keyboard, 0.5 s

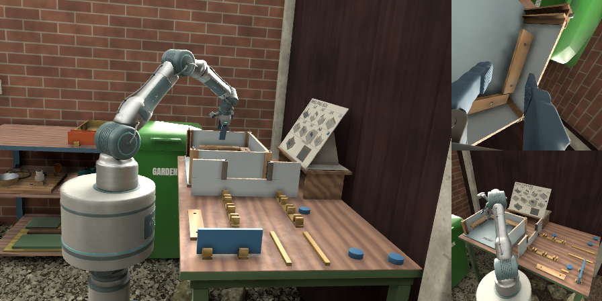R -6 347 1998, -15 73 66, -15 -68 72, 61. Base. Camera 1312, 2 23 97, 100 -7 0

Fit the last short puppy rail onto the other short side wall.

> a13 r16 s112 k2 q11 l2 z4
